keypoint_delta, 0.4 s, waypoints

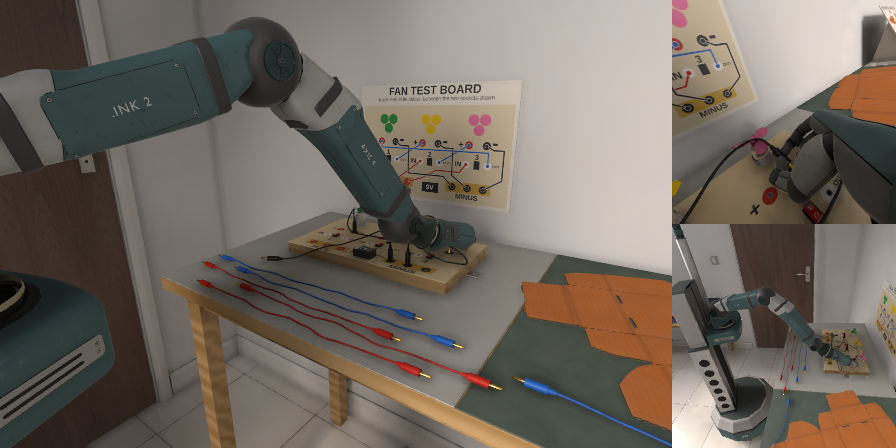R 238 325 839, 10 57 81, 99 0 -13, 0, tips 19 36 106, 19 56 107, 6 45 63. Base. Camera 364, -1 31 95, 100 3 0

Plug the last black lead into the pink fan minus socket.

R497500492507499500498498501t500507497i502491495m500500500 B500500500
